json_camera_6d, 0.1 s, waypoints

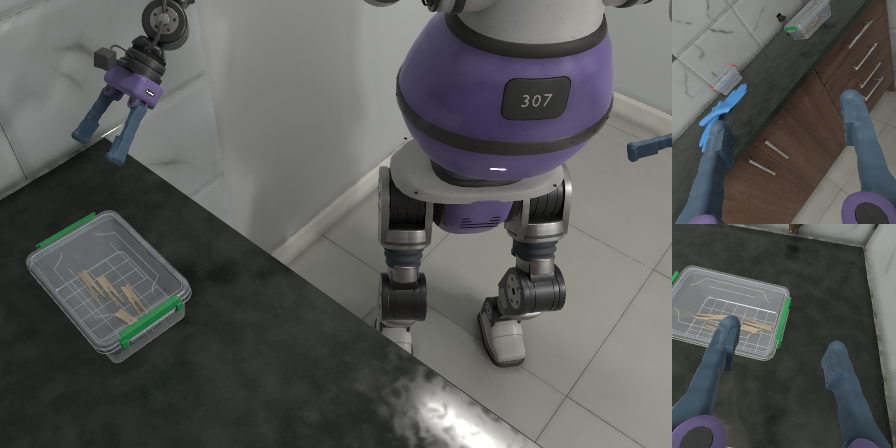R -363 -123 1023, -48 87 -1, -74 -40 54, 80. L 460 -82 946, -92 39 -1, -21 -47 85, 100. Camera 872, 0 -67 -74
{"right": {"position": [-0.363, -0.123, 1.023], "rotation": [-0.463, -0.269, -0.845, -0.742, -0.403, 0.535], "gripper": 0.080}, "left": {"position": [0.460, -0.082, 0.946], "rotation": [-0.327, -0.789, -0.520, -0.212, -0.475, 0.854], "gripper": 0.100}}

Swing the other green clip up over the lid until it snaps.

{"done": true}
